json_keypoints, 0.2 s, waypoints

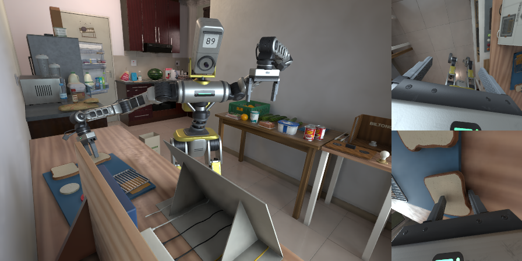R 132 -598 26, 29 28 -91, -67 -62 -40, 54. L 425 151 368, 0 0 -100, 0 -100 0, 110. Base. Camera 1183 -336 517, -91 25 -33, 25 97 3
{"right": {"points": [96.8, -631.8, 136.0, 156.4, -575.3, 41.1, 107.3, -621.3, 11.4]}, "left": {"points": [425.1, 150.7, 488.2, 425.3, 85.6, 368.2, 425.1, 215.6, 368.2]}, "base": [0.0, 0.0, 0.000]}

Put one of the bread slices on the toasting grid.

{"right": {"points": [103.6, -623.8, 139.0, 163.6, -567.8, 44.1, 114.6, -613.9, 14.4]}, "left": {"points": [425.3, 150.6, 488.0, 425.5, 85.6, 368.1, 425.3, 215.6, 368.0]}}
